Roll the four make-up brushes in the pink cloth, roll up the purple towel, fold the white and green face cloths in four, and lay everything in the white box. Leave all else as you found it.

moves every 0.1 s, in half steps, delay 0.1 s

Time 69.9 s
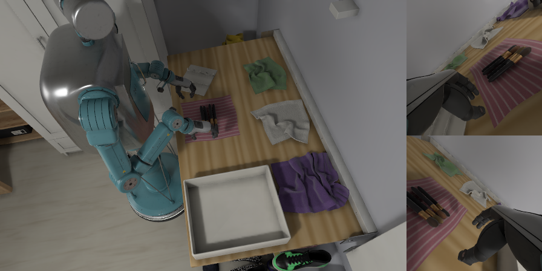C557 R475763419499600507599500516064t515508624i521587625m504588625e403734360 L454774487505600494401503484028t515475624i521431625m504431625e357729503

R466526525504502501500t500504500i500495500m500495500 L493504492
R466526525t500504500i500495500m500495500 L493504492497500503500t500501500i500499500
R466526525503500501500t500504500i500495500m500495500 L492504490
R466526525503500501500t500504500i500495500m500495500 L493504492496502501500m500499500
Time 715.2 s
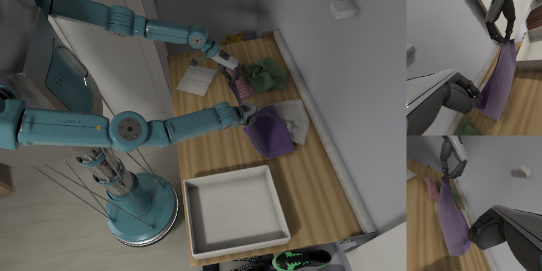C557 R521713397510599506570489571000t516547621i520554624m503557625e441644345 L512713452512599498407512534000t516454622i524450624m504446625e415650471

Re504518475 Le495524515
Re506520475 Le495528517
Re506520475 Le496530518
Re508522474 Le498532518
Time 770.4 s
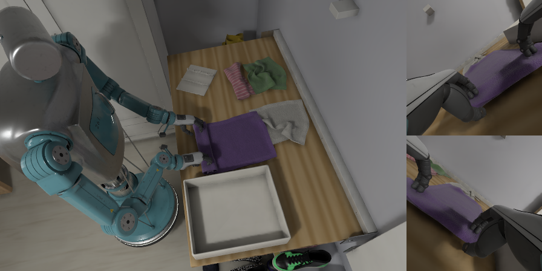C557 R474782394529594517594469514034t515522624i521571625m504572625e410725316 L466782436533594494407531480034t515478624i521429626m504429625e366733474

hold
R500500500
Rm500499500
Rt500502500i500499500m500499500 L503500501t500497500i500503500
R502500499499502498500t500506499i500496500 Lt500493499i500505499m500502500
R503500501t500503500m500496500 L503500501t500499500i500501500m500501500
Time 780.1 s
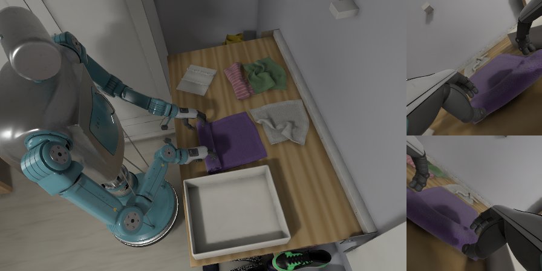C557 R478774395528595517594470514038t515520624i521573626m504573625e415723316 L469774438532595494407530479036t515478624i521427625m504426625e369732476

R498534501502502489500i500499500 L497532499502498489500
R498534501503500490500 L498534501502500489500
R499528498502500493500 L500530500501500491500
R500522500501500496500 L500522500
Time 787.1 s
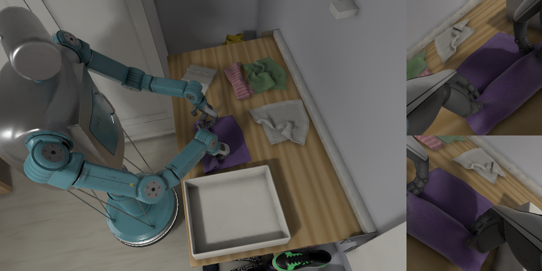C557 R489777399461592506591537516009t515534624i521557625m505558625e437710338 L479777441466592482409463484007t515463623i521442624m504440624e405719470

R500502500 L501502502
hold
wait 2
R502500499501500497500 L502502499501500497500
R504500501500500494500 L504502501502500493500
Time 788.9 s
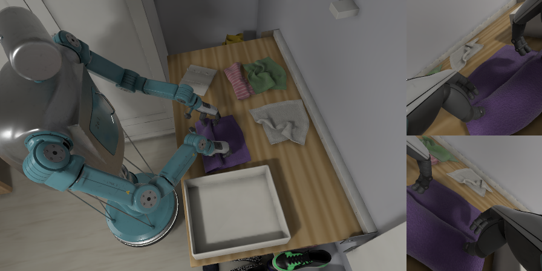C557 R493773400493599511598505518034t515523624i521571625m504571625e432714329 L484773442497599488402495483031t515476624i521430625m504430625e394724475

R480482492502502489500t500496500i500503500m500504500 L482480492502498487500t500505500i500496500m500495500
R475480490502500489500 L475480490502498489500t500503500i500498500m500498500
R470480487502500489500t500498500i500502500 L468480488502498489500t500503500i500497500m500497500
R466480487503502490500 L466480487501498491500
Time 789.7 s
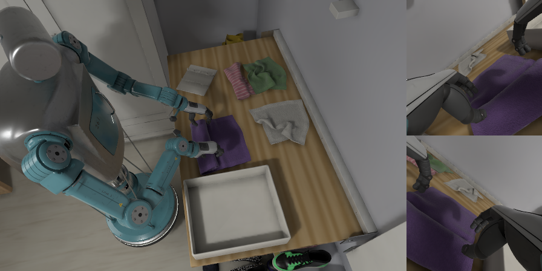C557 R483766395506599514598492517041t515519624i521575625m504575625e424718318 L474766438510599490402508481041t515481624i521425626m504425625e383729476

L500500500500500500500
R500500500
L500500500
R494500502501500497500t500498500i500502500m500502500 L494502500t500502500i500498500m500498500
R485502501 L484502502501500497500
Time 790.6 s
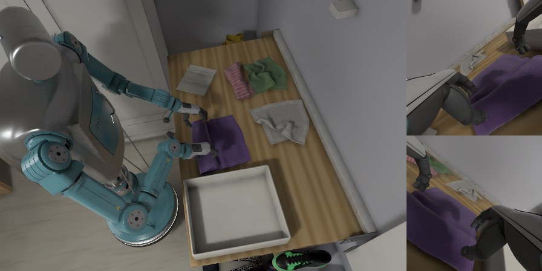C557 R475767396513598515598485516052t515513624i521580625m504581625e420720316 L466767439517598491403515481052t515487624i521420626m504419625e374731478

R475518501501502491500 L473518503503498490500t500503500i500497500m500498500
R485520499501502491500 L484520504503500490500
R491524499501500491500 L492524503501500491500
R496528499501500491500 L496528501501500491500
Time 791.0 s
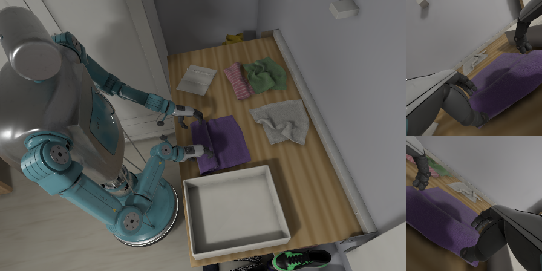C557 R473771395518597516597479515055t515512624i521582625m504582625e415723315 L463771440523597492404521481056t515489624i521418626m504418625e367732479

R498534501500502489500 L498532501502498489500t500499500i500501500
R500538500502502489500 L500538500502498489500
R500536500503500490500i500499500m500499500 L500538500501498491500m500501500
R502530499502500493500 L500530500500498494500e495502493
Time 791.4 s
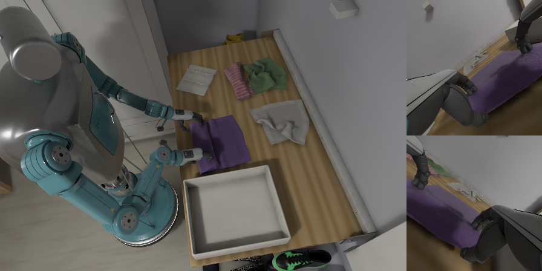C557 R473778396526595517595472514055t515512624i521582625m504582625e410725317 L464778440530595494406528480055t515488624i521418626m504418625e363733475

R502520499 L500520500501500496500e499500498
R500510500
hold
hold
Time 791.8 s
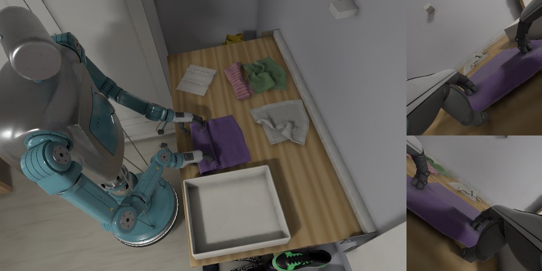C557 R473781395527595517595470514055t515512624i521581625m504581625e409726317 L464781440532595494407530480055t515488624i521418626m504418625e363733475

Lm500501500
Rt500501500 Lt500499500
R502500499t501505500i500497500m500498500 L502502499t500495500i500503500
R503500501t500503500i500498500 L504500501t500498500i500502500m500502500
R504500501m500499500 L504500501t500498500m500501500
R504498501t500506500i500496500m500497500 L504500501t500494500i500504500m500503500
R506498500499502498500t500504500m500495500 L506500500t500496500i500505500m500505500
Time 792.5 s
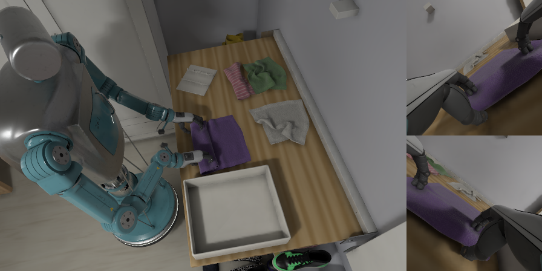C557 R474781396527595517595470514050t515515624i521579625m504580625e410726318 L464781440532595494407530480050t515485624i521420626m504419625e364733475

R507498502i500498500m500498500 L506500500500498500500t500496500i500505500
R507500502t501507499i500494499m500497499 L504500501t500497500i500504500m500505500
R506498500t501513498i500491499m500496499 L504500501t500497500i500505500m500505500
R504498501502500499500m500495499 L507500502t500497500m500505500
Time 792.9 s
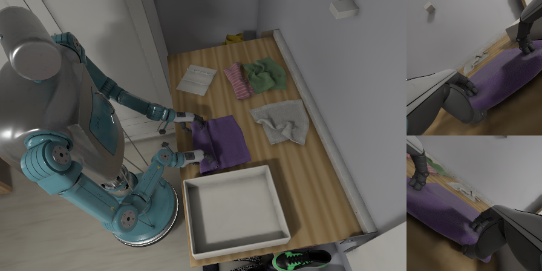C557 R475781396528595516594470513035t516524624i521572625m504575625e410726318 L466780440532595494407530479039t515480624i521427626m504425625e364733475

R505498502t500509498i500494499m500495499 L507500502499500498500t500497500i500506500m500505500
R506500500t500506499i500495499m500495500 L504500501t500497500m500505500
R506498500t500505499i500495499m500495500 L504500501t500497500i500504500m500505500
R504498501 L504500501t499496500m500505500
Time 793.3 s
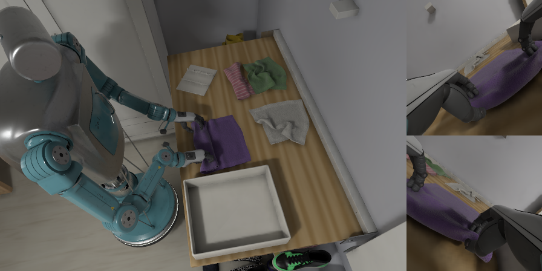C557 R476780396528594517594469513020t516533622i521566624m504570624e411726319 L467780440533594494407531479031t516477624i521432626m504429625e365733474

Rt500504500i499496500m500496500e509498501 L504500501
R503500501t500504500 Lt500496499i500504499m500502499
Ri500497500m500497500 Lt501492498i500508498m500503499
Rt500503500i500497500m500497500 Lt501489497i500510497m500504498
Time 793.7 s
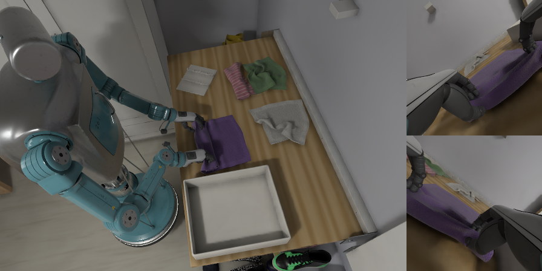C557 R477780396528594517594469513012t516537622i521562624m504566624e412725319 L467780440533594494407531479022t516472624i521437625m504433625e366733474

Rt499500500i500498500 Li500507498m500504499
Rt499498500i500500501 Lt500495499
Rt499497501 Lt500498500i500501500
Rt499497501i500501500 Lt500501501i500500501
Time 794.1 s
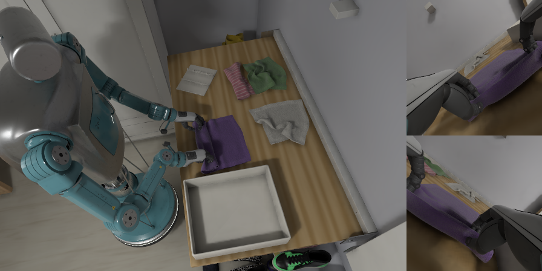C557 R476780396528594517594469513014t515533623i521562625m504564624e412725319 L467780440533594494407531479013t516467623i521442624m504436624e366733474

Ri500501500 Lt499502501i500499501m500500501
Rm500500501 Lm500501501
Rt500503499i500498499m500499500 Lt500496500i500503500m500503500
Rt501508498i500495499m500497500 Lt500491498i499506499m500505499
Rt501509498i500494499m500497499
Ri500495499m500497499 Lt500492498i499506498m500505499
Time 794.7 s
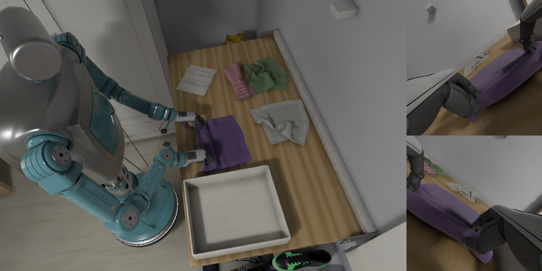C557 R476780396528594517594469513008t516538622i521559624m504562624e412725319 L467780440533594494407531479008t515464623i521444624m504439624e366733475

Rt500507498i500495498m500497499 Lt501492498i500506498
Li500506498
Li500507498m500503499
Ri500495499 Lt501492498m500504499
hold
Rm500498499 Lt501491497i500507498
Ri499494498m500497499 Li500508498m500504499
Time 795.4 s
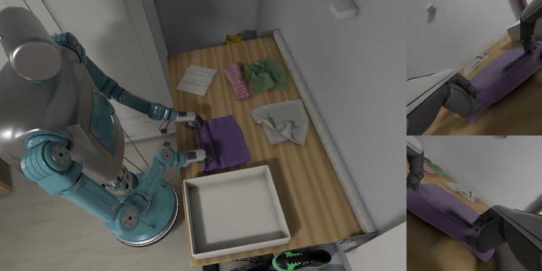C557 R476780396528594517594469513006t516538622i521559624m504561624e412725319 L467780440533594494407531479006t516464623i521445625m504441625e366733475

R496502499t501507498 L496502499
R484502497 L484502497t501490497
R473500495500498500500 L471502496501502502500m500504499
R461500493498496501500 L459502493501504502500
R457500492498496501500 L457500492501504502500i499508497
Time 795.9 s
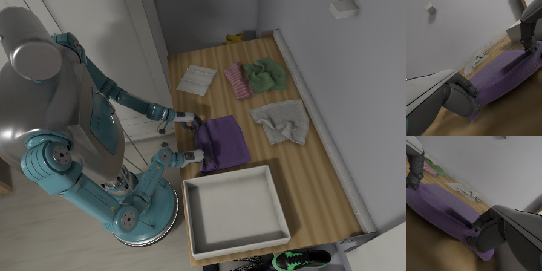C557 R473780395528594517594469514006t516538623i521559624m504560624e409726316 L463780440532595494407530480005t516464623i522445625m504442625e361733475

R459502493 L461502493501504502500t500489497
R468500494499498503500 L468502494501502504500m501504499
R475500496499498504500 L477500495499502504500
R484500497498498505500 L483500495498502505500i499509497
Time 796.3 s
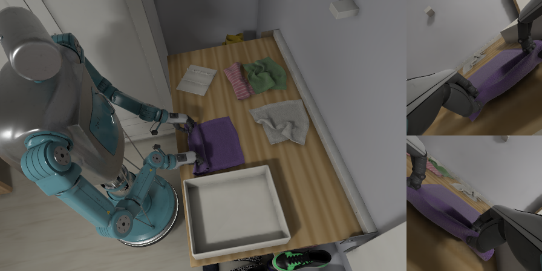C557 R464780394526595517594471516006t516538623i521559624m504560624e405726313 L455780438530595494406529483004t516463624i521445625m504443625e356733476

R491500499498498507500 L490500497498502507500t500489496m500504498
R500496500499498509500e516492498 L498496501499500509500
R511488500498500513500 L510488503499500515500t500488496
R518482504497500520500 L518482504497500520500
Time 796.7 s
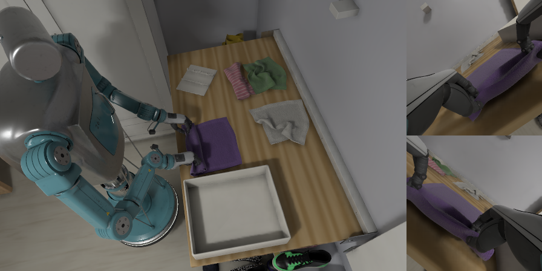C557 R464779394520597516596477517006t516538623i521558624m504560624e408725313 L454779438523597492404522483004t516464624i521446625m504444625e358732478

R523480505496500525500 L525480504495500523500
R527480505496500525500t501508498 L527482505495500523500e559492511
R529484504495500523500 L529484504495500523500
R530488506495500521500m500498500 L530488506497500522500
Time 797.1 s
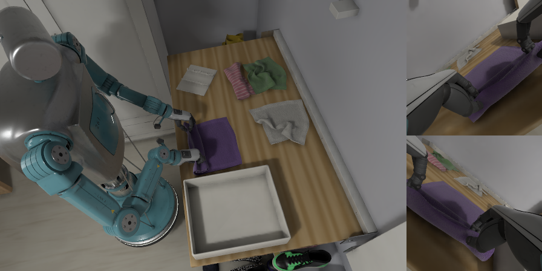C557 R467776395505599513598493518006t516538623i521558624m504559624e416722315 L458776439509599490402507482004t516464624i521446625m504444624e370731480

R532492508497500520500i500494498 L532490508497500522500
R532494508498500518500m500497499 L531494508496500518500
R528496507497500516500t501509497m500497499 L525496506497500514500
R518496504498500511500i500494498 L518498504499500509500
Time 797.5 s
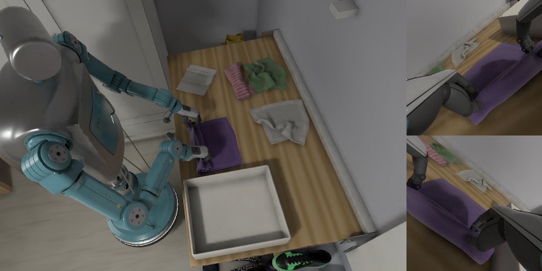C557 R473774396491599511598507518005t516538623i521558624m504559624e423719320 L464774440495599487402493482004t516464624i521446625m504444624e380729479

R510498503 L510498503499500504500
hold
R500500500
hold
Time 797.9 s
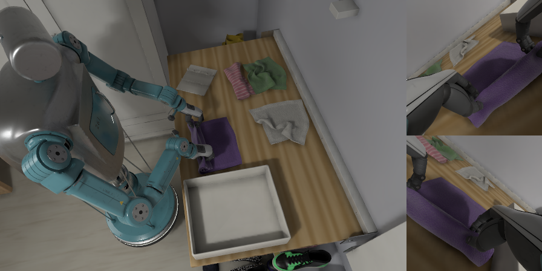C557 R475774397488599510598510518005t516538623i521558624m504558624e424718321 L466774440492599486402490482004t516464624i521446625m504444624e382728479

hold
R507500502499500503500 L507500502499500504500
R514500503500500506500 L514500503498500507500
R525500506500500511500 L523500505498500511500
R530502506499502515500 L530500506497500514500m500503499
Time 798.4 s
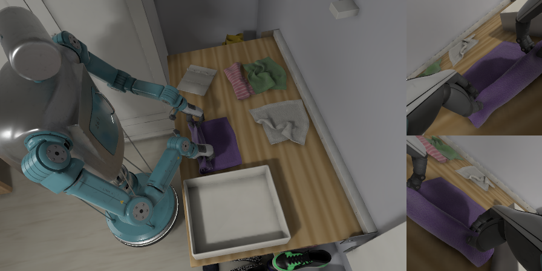C557 R477774397485598510598513518005t516538623i521558624m504558624e426717323 L467774441489598486403486483004t516464624i521446625m504444624e385727478

R534500507497502516500 L532500508497500516500
R532500508497500516500 L532502508497500516500i499508497
R532502508497500514500 L532502508497500516500
R532504506498500513500 L532504508498500513500t501487496m500503499
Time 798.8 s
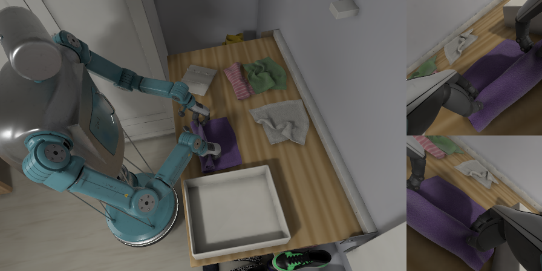C557 R483774398474596508595525517005t516538623i521558624m504558624e432714331 L473774442477596483405475483004t516464624i521447625m504444624e395723475

R532508506498500513500 L532508508498500513500
R532512506497500514500 L530512506498500513500
R525512506498500511500 L525512504498500511500
R518508504499500509500i499494499 L518510504498500507500i500509497
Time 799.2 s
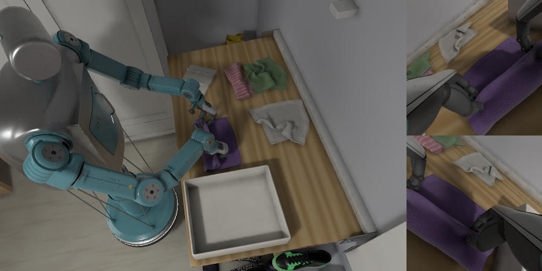C557 R490776400463593506592536516005t516538623i521557624m504558624e436710339 L480776444467593482408464484004t515465624i521447625m504445624e404718472

R509504501 L510504503499500504500
hold
Rt501510497i500493498m500497500 L500500500m500504499
hold
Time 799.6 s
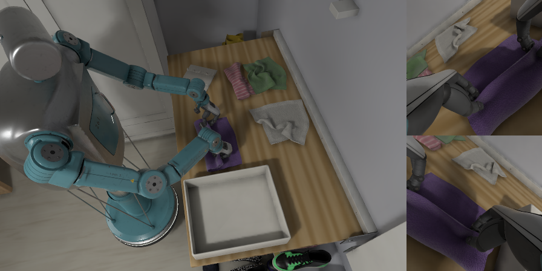C557 R491777400461592506591537516004t515538623i521557625m504558624e437709341 L481777444465592481409462484004t516465624i522447625m504445625e406717471

hold
Rt501511497m500497499 Lt501485496
Rt501511496i499493497
R503500501 L503500501t501485495
R507502502t501511496i500492497m500496499 L507502502i498510496m501504498
R514504503499500503500 L516504503t500485495
R521506505 L521506505501500502500
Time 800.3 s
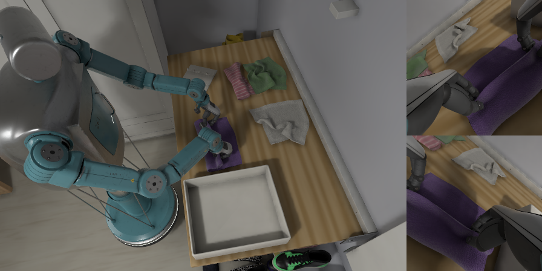C557 R492777400461592505591538516004t515538624i521557625m504557625e438708343 L482777444465592481409462484003t516465625i521447625m504445625e408716470

R524508506 L525508506
R524510506501500502500 L524510506
R521510505 L521510505
R514508503 L514508503
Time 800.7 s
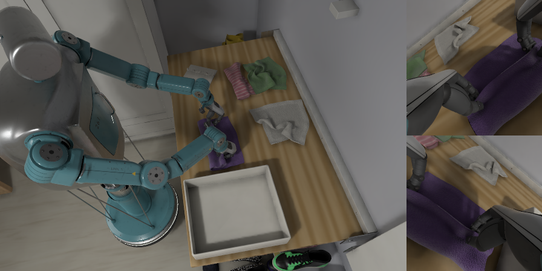C557 R496779401459591505591539516004t516538624i522557625m504556625e440705351 L487779446464592482409461484003t516465625i521447625m505445625e413712467

R507506502 L509506501
hold
R502502499 L503500501
hold
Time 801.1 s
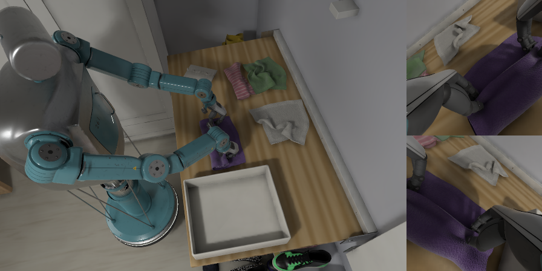C557 R498780402460591505591539516004t516538624i522557625m504556625e440704352 L489780446464592482409462484003t516465625i521447625m505445625e414711466

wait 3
R503502501501498496500 L503502501499500498500t501485495
R505502502501498491500 L504502501500500494500t501488496i500506497m500502499
R507502502502500487500t500508498i499495499m500498499 L504502501502500487500t500496498i500499499m500498500
R509502501503500484500t500501500i499500500m500502500 L506502500503500484500t500499500i500496500m500497501
